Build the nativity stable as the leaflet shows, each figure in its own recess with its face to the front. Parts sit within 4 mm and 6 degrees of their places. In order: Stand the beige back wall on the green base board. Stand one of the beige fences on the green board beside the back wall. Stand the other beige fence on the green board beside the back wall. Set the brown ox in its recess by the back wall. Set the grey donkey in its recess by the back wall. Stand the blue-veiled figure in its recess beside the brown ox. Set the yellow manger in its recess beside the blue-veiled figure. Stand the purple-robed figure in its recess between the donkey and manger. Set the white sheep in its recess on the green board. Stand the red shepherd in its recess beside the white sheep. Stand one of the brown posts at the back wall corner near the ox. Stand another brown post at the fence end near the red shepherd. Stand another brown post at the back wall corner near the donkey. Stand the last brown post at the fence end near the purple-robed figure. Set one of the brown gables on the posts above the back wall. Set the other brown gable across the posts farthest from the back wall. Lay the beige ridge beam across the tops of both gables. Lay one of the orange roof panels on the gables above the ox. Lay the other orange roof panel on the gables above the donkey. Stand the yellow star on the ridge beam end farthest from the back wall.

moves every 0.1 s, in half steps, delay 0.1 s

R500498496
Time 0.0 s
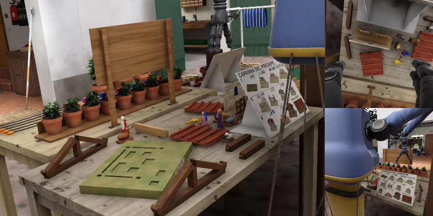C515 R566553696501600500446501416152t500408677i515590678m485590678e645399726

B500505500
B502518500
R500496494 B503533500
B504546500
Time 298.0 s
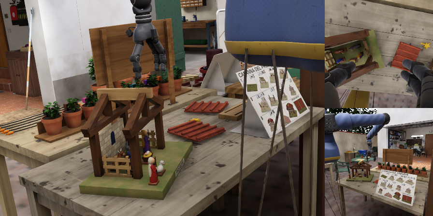C515 R483559601502600504565496576111t500432676i515566678m485566678e573425634

R557542605500540500500e574542529
R557540607500538500500e572538526
R555538609500534502500e572532522
R557536609502532502500
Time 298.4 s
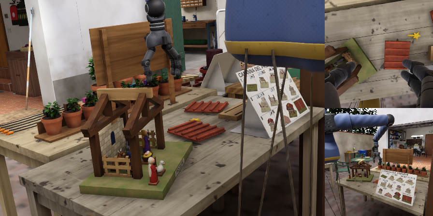C515 R493567621503600502582497557111t500432676i515566678m485566678e585431638

R557534611502532502500
R557534611500532502500
R557538609500532500500
R557540609502534500500e541532507
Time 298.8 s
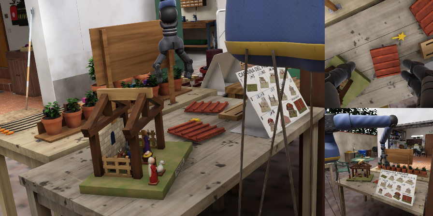C515 R507576648502600500594498533111t500432676i515566678m485566678e602439642

R555542609502536502500e528534504
R553546603500538502500
R552552601500538500500
R550554599502538500500
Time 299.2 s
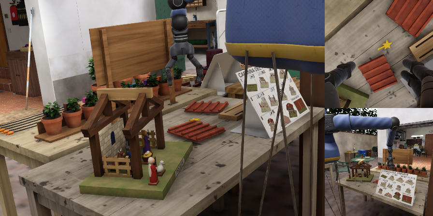C515 R517585668502600499599498510111t500432676i515566678m485566678e607444643

R552560599502536500500
R552560599502532500500
R552560599502528500500
R552560601502526500500
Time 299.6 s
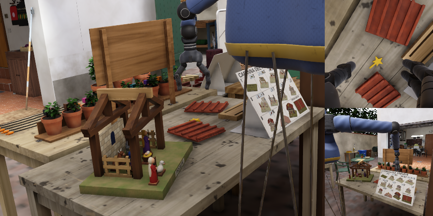C515 R530600692502600498598498481111t500432676i515566678m485566678e607458643

R550558599502522502500
R548554593504520500500
R543548581504516500500
R532542564504512500500
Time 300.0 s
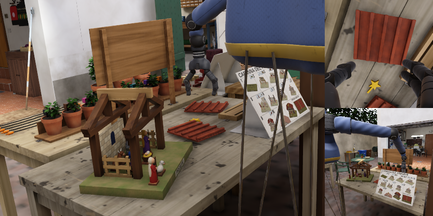C515 R539611711502600497594498467111t500432676i515566678m485566678e601468641

R523538541502508500500
R511530519
R502516506
R500502498504500500500
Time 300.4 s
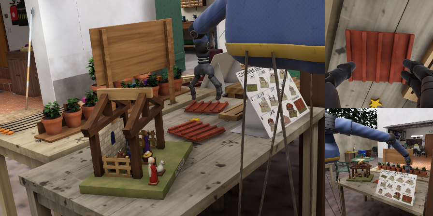C515 R545620722501600497592497461111t500432676i515566678m485566678e592480638

hold
hold
R502516496
R504534498502500500500
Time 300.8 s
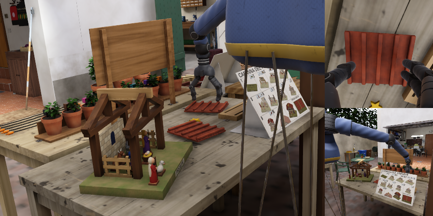C515 R545621722501600498592498460111t500432676i515566678m485566678e591481637

R504540496
R504528496
R502514494
hold
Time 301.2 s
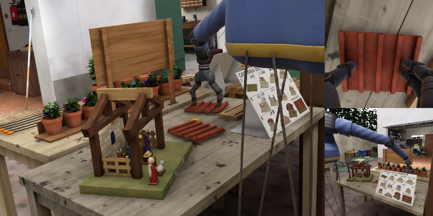C515 R545629723502600499592498461111t500432676i515566678m485566678e588487635

hold
R504496494t500509500i500496500m500497500
Rt500510500m500496500
Rt500507500i500495500m500496500
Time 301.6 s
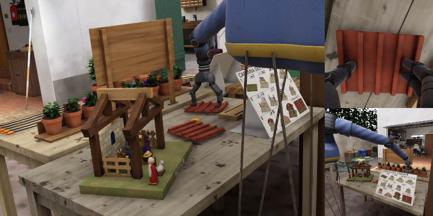C515 R545629723502600499592498461109t500434676i515566678m485566678e587488635

Rt500497500i500495500m500496500
Ri500495500m500495500
Ri500501500
Ri500501500m500495500
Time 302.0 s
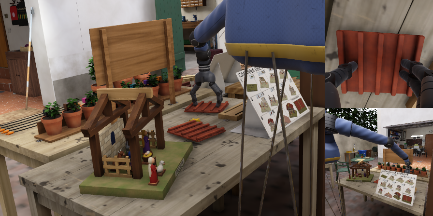C515 R545629723502600499592498460103t500436676i515562678m485562678e588488635

Rt500501500i500499500m500499500
Rt500509500i500493500m500494500
Rt500518500i500487500m500488500
Rt500522500i500483500m500483500
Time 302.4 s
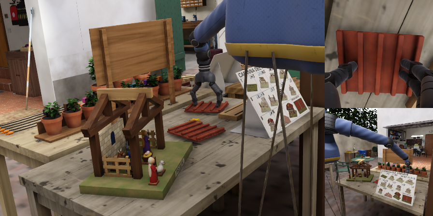C515 R545629723502600499592498461100t500438676i515561678m485561678e588488635

R502486494i500483500m500483500
R502476494t500521499i500481500m500482500
R502466494
R502464494i500483500
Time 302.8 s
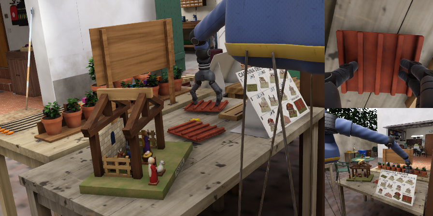C515 R545627723501600499592498460098t500438677i515559678m485559678e589486636

R504472494
hold
R502496494
hold
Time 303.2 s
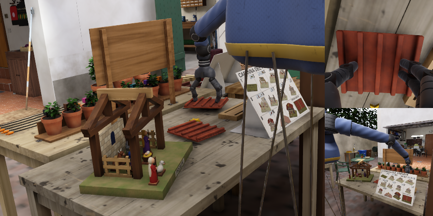C515 R545623723501600499592498460098t500438677i515559678m485559678e592482637

R499492492
R492478474
R483460453502500500500
R469446426e559466514
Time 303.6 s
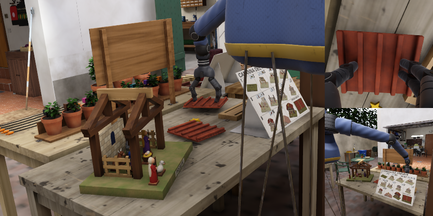C515 R544621720502600499592498461098t500438677i515559678m485559678e594480638

R458442404504500500500
R447440391
R443438385502500498500
R443436387504498498500
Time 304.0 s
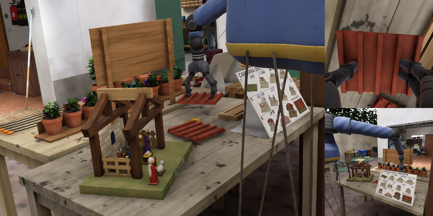C515 R535609700502600503592500461098t500438677i515559678m485559678e610469642

R447434387504498498500
R447428389504498498500
R449426389504498498500e482464503
R447422391506498498500
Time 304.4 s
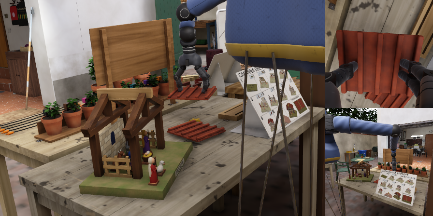C515 R524596678503600508593500462098t500438677i515559678m485559678e614461643

R449422393506498496500e462462500
R449426395506498496500e452454499
R449432397506498496500
R449436393506498496500
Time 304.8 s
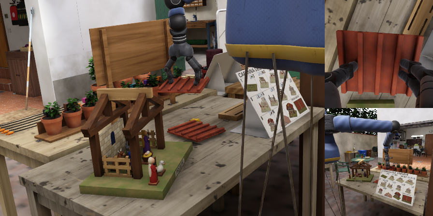C515 R514581657505599514593501463098t500438677i515559678m485559678e609451643

R447440387506498496500e427474491
R443440385506498496500e409448484
R440444382506498496500e392420475
R442444381506498496500e379400462
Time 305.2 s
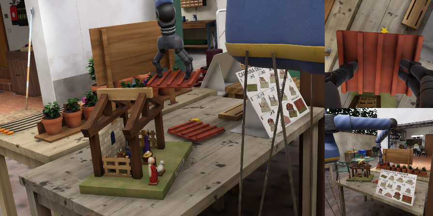C515 R503569634506598520594501465098t500438677i515559678m485559678e595442641

R444444381506498496500e385414457
R444446379506498496500e389450455
R444446381506498496500e393468453
R447446383506498496500e395472449
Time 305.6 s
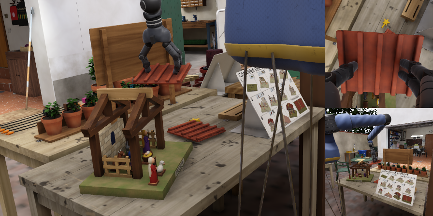C515 R490556607509596526594501466098t500438677i515559678m485559678e565424630

R445444383508498496500e392470441
R444446379508498496500e390472433
R444448379508498496500e391470425
R444458379510498495500e388468413
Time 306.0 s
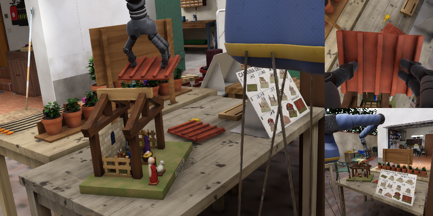C515 R480547586510595531595500467098t500438677i515559678m485559678e548418620

R442472377510498495500e383470399
R442494375508498496500e385484393
R442510377508498496500e389498389
R444526379506498498500e395516386
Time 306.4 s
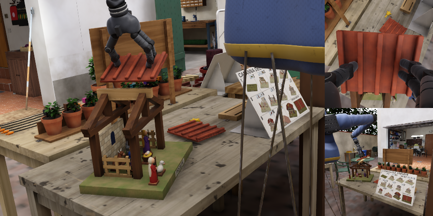C515 R466544558513592538595499469098t500438677i515559678m485559678e518412593

R446538381506498498500e405528390
R449546387e413540393
R453550397504498500500e423544397
R463554416e438526402
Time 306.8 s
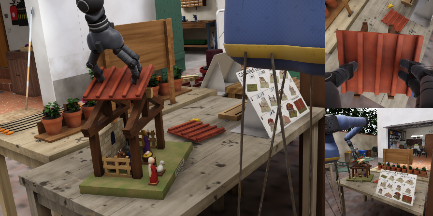C515 R455553535514590542595499469098t500438677i515559678m485559678e499419570

R474556440502498500500e452504405
R486548467e470502436
R497540486e484518473
R502522500
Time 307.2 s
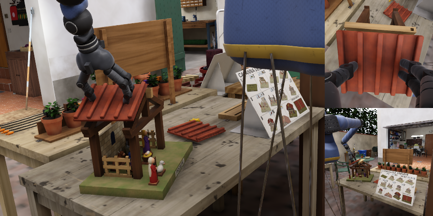C515 R450564527515589543595499470098t500438677i515559678m485559678e492420556

R504506502
hold
hold
hold
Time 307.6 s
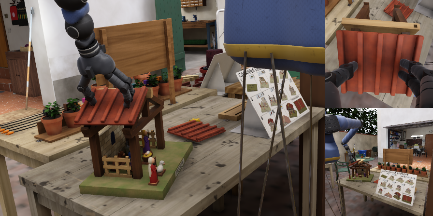C515 R451566527514589542595499470098t500438677i515559678m485559678e491421556

hold
hold
R502498500
hold
hold
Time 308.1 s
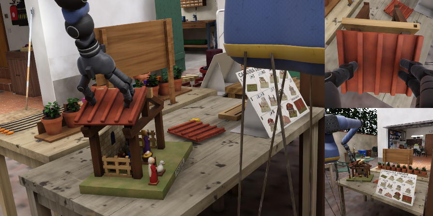C515 R451566527514589542595499470098t500438677i515559678m485559678e491421556

hold
R504498504
R504500508502500500500
R507502510
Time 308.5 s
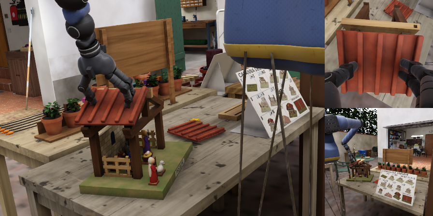C515 R451566528514589542595499470098t500438677i515559678m485559678e491421556

R504502508
R504502506
R504504504
R504508504
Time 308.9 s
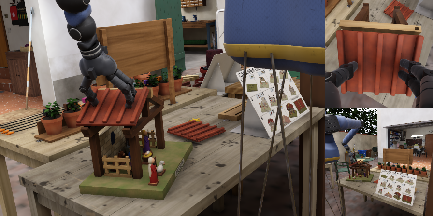C515 R452568530514589543595499470098t500438677i515559678m485559678e492422557

R502508504
R502506500
R502504498
R502502496
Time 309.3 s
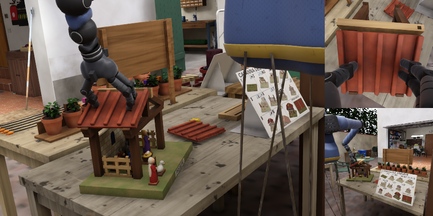C515 R452570530514589543595499470098t500438677i515559678m485559678e491424558

R502500496502500502500
hold
hold
hold
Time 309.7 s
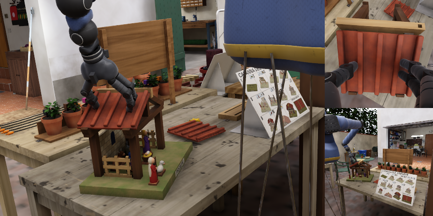C515 R452570530514589544595500470098t500438677i515559678m485559678e491424557

R502498500t500517500i500488500m500488500
R502498500500500500500t500506500i500496500m500496500
Rt500499500i500501500m500501500
Rt500498500i500502500m500502500
Rt500497500i500503500m500503500
Rt500496500i500504500m500504500
